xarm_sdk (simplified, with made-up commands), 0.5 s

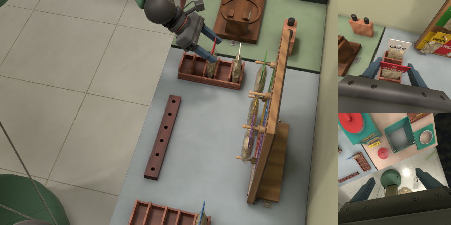R 694 -257 1227, 0 0 -100, 0 -100 0, 110. L 590 613 866, 79 15 -60, 18 -98 0, 69. Base. Camera 901 -349 1950, -25 52 -81, 90 43 -1
right.set_servo_cartesian([693.7, -256.7, 1227.0, 179.9, 0.1, 0.0])
right.set_gripper_position(850)
left.set_servo_cartesian([589.9, 613.3, 866.0, 179.8, -53.1, 10.8])
left.set_gripper_position(533)
base.move(0.0, 0.0, 0.0)

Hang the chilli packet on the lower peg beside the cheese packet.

right.set_servo_cartesian([693.8, -256.7, 1226.9, 179.9, 0.1, 0.0])
left.set_servo_cartesian([590.5, 612.3, 904.9, 179.8, -53.1, 10.8])
left.set_gripper_position(527)
